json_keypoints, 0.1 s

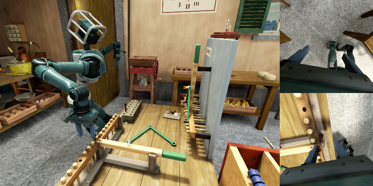R 8 -663 144, 0 -1 -100, -88 47 -1, 52. L 298 279 278, 0 0 -100, 0 -100 0, 110. Base. Camera 93 -1266 571, 26 89 -37, 96 -28 -1
{"right": {"points": [7.8, -662.3, 264.4, 40.1, -680.0, 144.6, -23.8, -645.7, 144.2]}, "left": {"points": [298.3, 279.2, 398.5, 298.0, 214.2, 278.5, 297.8, 344.2, 278.5]}, "base": [0.0, 0.0, 0.000]}

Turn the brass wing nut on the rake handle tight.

{"right": {"points": [8.3, -648.9, 271.5, 40.1, -666.2, 151.6, -23.4, -632.0, 151.5]}, "left": {"points": [298.4, 279.6, 398.3, 298.1, 214.6, 278.4, 297.9, 344.6, 278.3]}, "base": [-0.1, 0.1, 0.000]}
